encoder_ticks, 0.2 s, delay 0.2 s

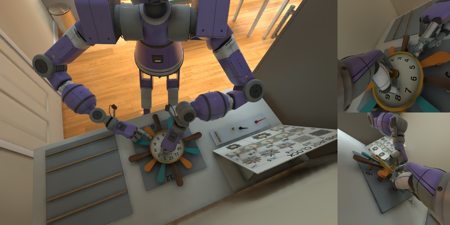R joints 40 62 -64 112 142 -12 -102, 356 -85 18, 22 48 -85, 35 77 52, 0, tips 33 78 95, 29 110 121, 5 40 64, -10 37 58. L joints 63 44 -74 123 24 -66 49, 403 50 36, -1 0 -100, -86 51 0, 20, tips 17 -22 107, 17 -72 107, 6 -43 74, -10 -40 66. Torso joints 459. Base. Camera 625 34 785, -48 3 -88, 0 100 3
2507,2751,1324,3328,3659,1909,889,0,33,78,95,29,110,121,5,40,64,-10,37,58,2766,2547,1209,3453,2320,1302,2602,20,17,-22,107,17,-72,107,6,-43,74,-10,-40,66,459,0,0,2048

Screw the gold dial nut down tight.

2562,2752,1260,3332,3633,1943,928,0,33,78,95,28,113,120,5,40,64,-10,37,58,2667,2349,1270,3426,2070,852,3022,20,17,-22,107,17,-72,107,6,-44,73,-10,-40,65,458,0,0,2048
